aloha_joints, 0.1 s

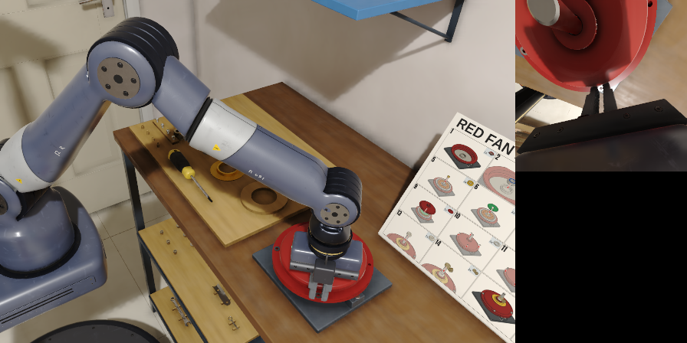R joints 47 51 64 0 64 -91, 441 -405 57, 0 0 -100, 70 -72 0, 10. Torso joints 498. Base. Camera 52 -738 715, 46 63 -62, 82 -57 3
[0.816, 0.897, 1.124, 0.002, 1.121, -1.585, 0.09, 0.498, 0.000, 0.000, 0.000]

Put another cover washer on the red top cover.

[0.816, 0.899, 1.124, 0.002, 1.121, -1.585, 0.17, 0.498, 0.000, 0.000, 0.000]
